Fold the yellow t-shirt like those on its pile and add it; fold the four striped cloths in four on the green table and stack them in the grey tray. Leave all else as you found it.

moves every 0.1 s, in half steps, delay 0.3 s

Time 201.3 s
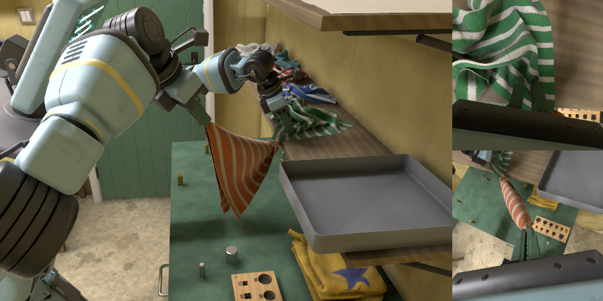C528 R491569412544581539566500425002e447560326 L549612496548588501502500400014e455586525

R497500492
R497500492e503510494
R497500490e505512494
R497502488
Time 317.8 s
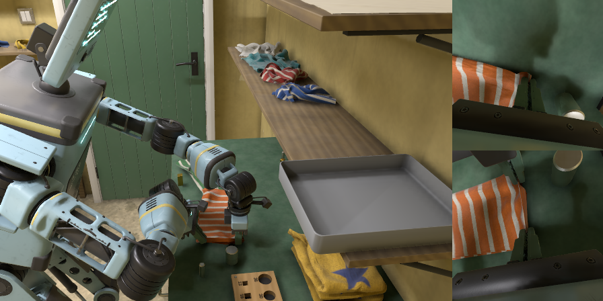C528 R484697470548588508500509400003e459644389 L511698470500600505500505400003e453628516

R497466506488500501500 L498466504492500499500
R497460510486500500500 L499462508490500501500
R498460514484500500500e526462541 L501460512486500500500
R500462514484500500500e529446545 L500462514484500500500
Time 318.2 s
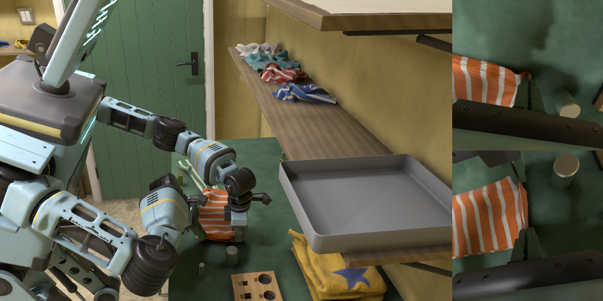C528 R484693470547588504500505400003e461642391 L511694470500600502500502400003e455627521

R500468514486500500500e526446543 L500468516486500500500
R498476514488500501500e520454536 L500476514488500501500
R501484510490500501500e513470528 L501484512492500499500
R501486506494500501500 L501488508494500499500
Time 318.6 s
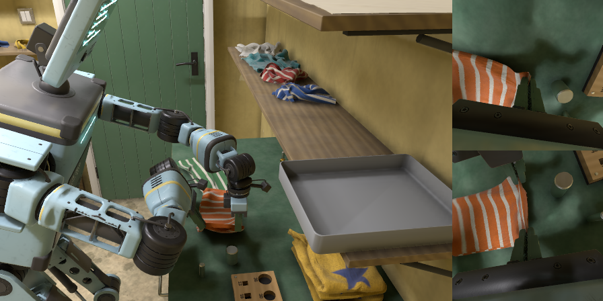C528 R484684473547588494500493400003e466634400 L511685473500600493500493400003e456624531

L500494504
R500498500 L500498502
hold
hold
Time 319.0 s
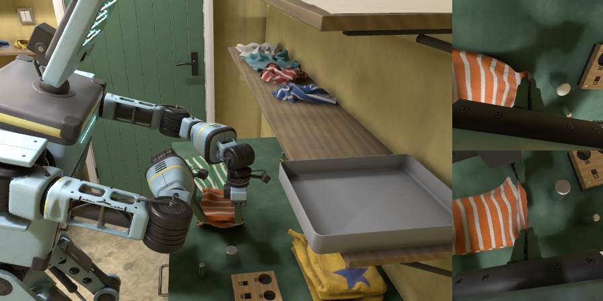C528 R484680476546588488500486401003e469627406 L511681475500599486500486401003e457624538

B500502500
B501509500
B502517500
B502524500
R499500506498500500500 B502527501
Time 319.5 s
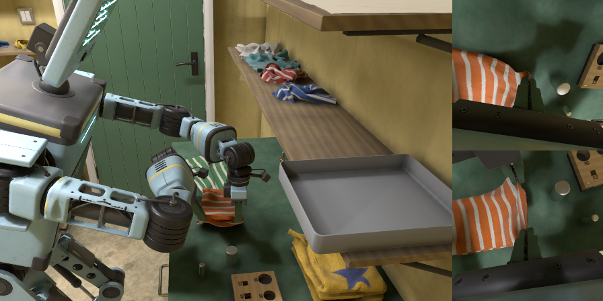C528 R484680476546588488500486401003e469627406 L511681476500599486500486401003e457624539

R500500502 B502527501
L500500498 B502524500
B502518500
B501509500
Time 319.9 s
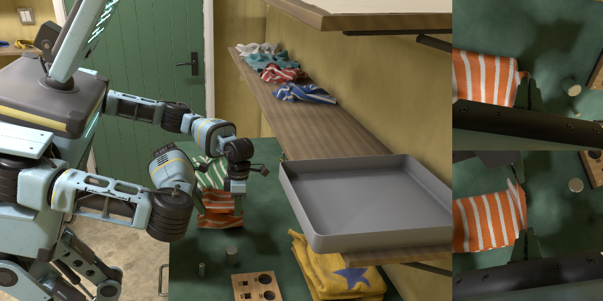C528 R483680486546588488500486401003e469627416 L510681486500599486500486401003e456624548

hold
B500500500
B500501500
B500503500
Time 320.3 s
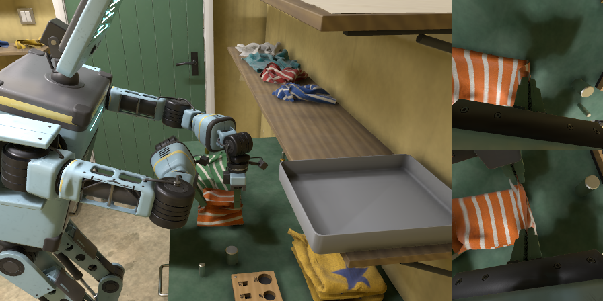C528 R483680494547588488501486401003e469627424 L510681494500599486501486401003e456624557

B501505500
B501506500
B500506500
B500507500
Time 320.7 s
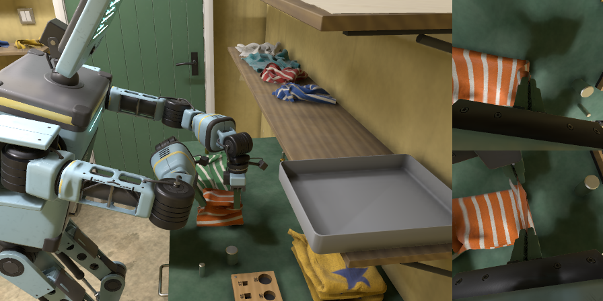C528 R483680494547588488501486401003e469627425 L510681494500599486500486401003e456624557

B501508500
B501508500
B501508501
B501509501
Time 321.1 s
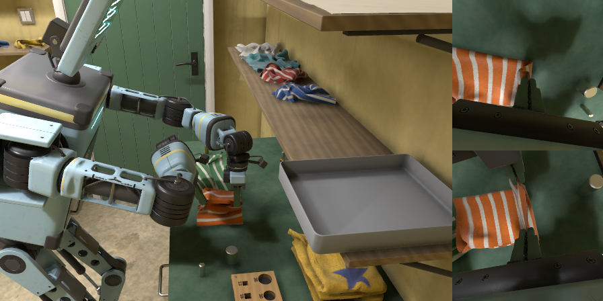C528 R483680497547588488501486401003e469627427 L510681497500599486500486401003e456624560

B501510500
B501511500
B501511500
B501510500
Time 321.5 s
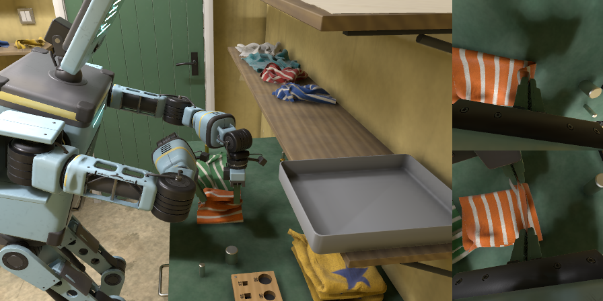C528 R483680501547588488501486401003e469627431 L510681501500599486501486401003e456624564

B501510500
B501510500
B501510500
B501510500
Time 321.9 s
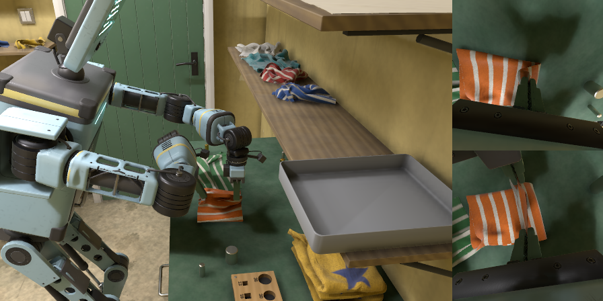C528 R483680506547588488501486401003e469627436 L510681506500599486501486401003e456624568

B501510500
B500510500
B500509500
B501508500
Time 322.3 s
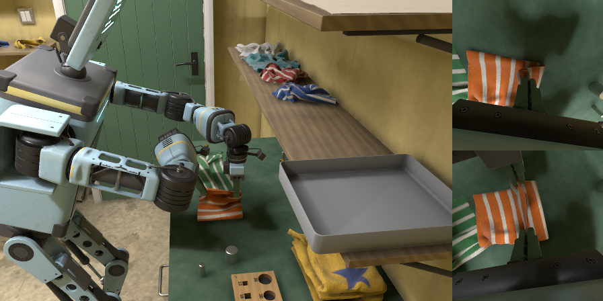C528 R483680510547588488501486401003e469627441 L510681510500599486501486401003e456624573

B501507500
B501506500
B501506500
B500505501
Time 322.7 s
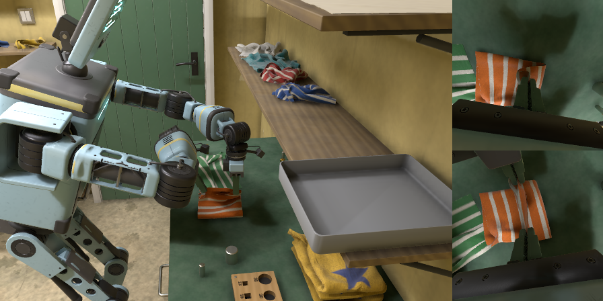C528 R483680514547588488501486401003e469627445 L510681514500599486501486401003e456624577

B500504501
hold
B500502499
hold
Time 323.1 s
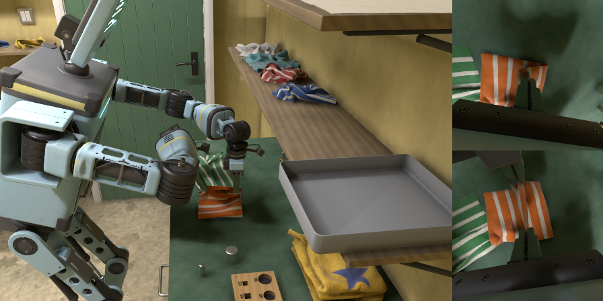C528 R483680517547588488501486401003e469627447 L510681517500599486501486401003e455624579

hold
B500501501
B500502501
B501503500
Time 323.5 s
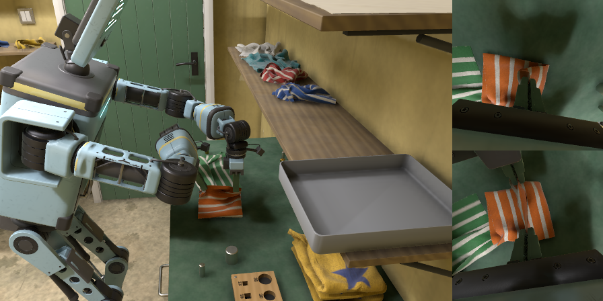C528 R483680517547588488501486401003e469627448 L510681517500599486501486401003e455624580

B501503500
B500504500
B500505500
B500505500
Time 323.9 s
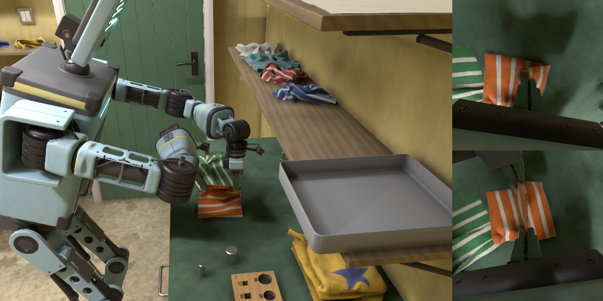C528 R483680518547588488501486401003e469627449 L510681518500599486501486401003e455624581

B501505500
B501505500
B500504500
B500504500
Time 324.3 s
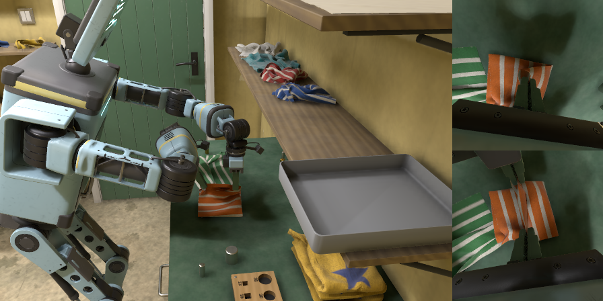C528 R483680520547588488501486401003e469627451 L510681521500599486501486401003e455624583

B500504500
B500503500
B501502500
B501502500
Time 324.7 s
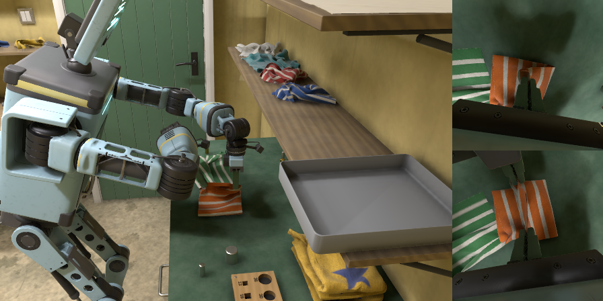C528 R483680522547588488501486401003e469627453 L510681522500599486501486401003e455624585

hold
hold
hold
hold
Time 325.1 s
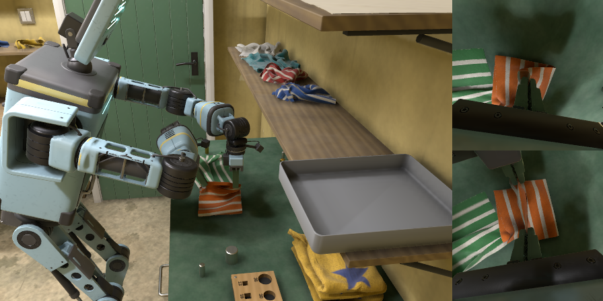C528 R483680524547588488501486401003e469627454 L510681524500599486501486401003e455624586

hold
hold
R500502504498500500500 L500502504498500500500
R501506508496500500500e504488517 L501506508496500500500
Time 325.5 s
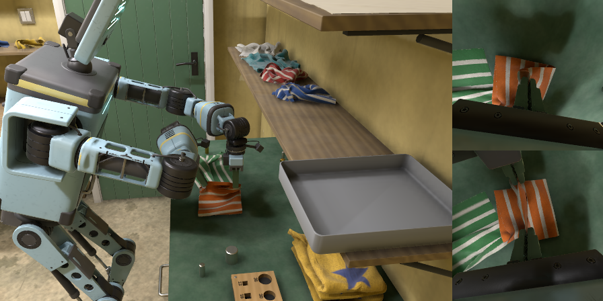C528 R483680524547588488501486401003e469627454 L510681524500599486501486401003e455624586

R501510512494500499500e505480527 L501510512494500499500
R500512516492500499500e504484533 L502512516492498501500
R502516518488498499500 L502518520488498501500
R502520520486498500500 L502524520486498500500
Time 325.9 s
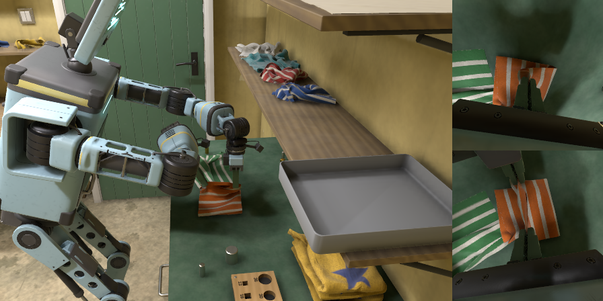C528 R483681525547587486501484401003e469626456 L510682525500599484501484401003e455624588

R502522520488500501500 L502526518488500499500
R500524516490500499500 L500528516490500499500
R501522512492500499500 L501526510492500499500
R501518508494500499500 L501522508492500499500
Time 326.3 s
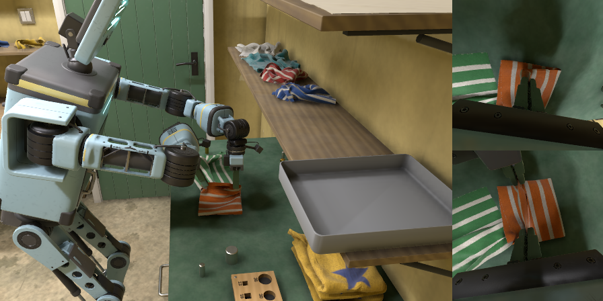C528 R483684529547586479502476403003e469624464 L510686529500597476502476403003e453628594

R500514504496500500500 L501516506494500499500
R500510504496500500500 L500512504
L500506500498500500500
L500502500
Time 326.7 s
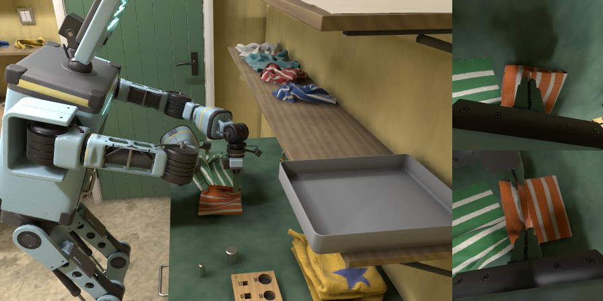C528 R484689531548584474501470405003e468627470 L510691531501595470501470405003e451632597

hold
hold
R500500500502500500510 L502500502502500500510
R500500502504500500508 L502500504504500500508
R499500506506500501500 L501498506506500501500
